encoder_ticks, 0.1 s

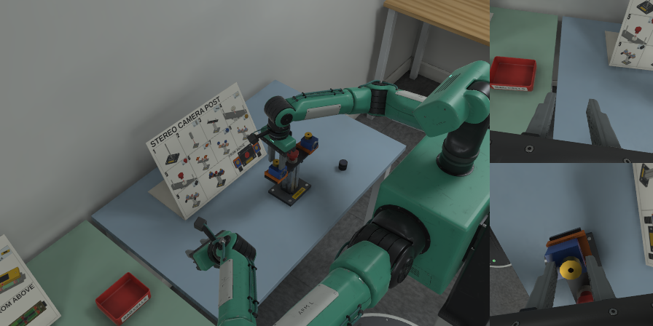R joints 67 20 -70 96 69 -103 167, 573 -39 207, 0 0 -100, 99 -14 0, 36. L joints -5 96 -14 137 33 -43 -111, 501 389 257, 74 -7 -67, -9 -100 0, 40. Torso joints 719. Base. Camera -154 943 1444, 46 -53 -71, -75 -66 0
2813,2280,1257,3141,2838,872,3952,36,1989,3141,1886,3602,2423,1554,785,40,719,0,0,2048

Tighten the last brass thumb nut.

2814,2281,1256,3142,2838,872,3949,38,1989,3142,1885,3603,2422,1555,787,40,719,0,0,2048
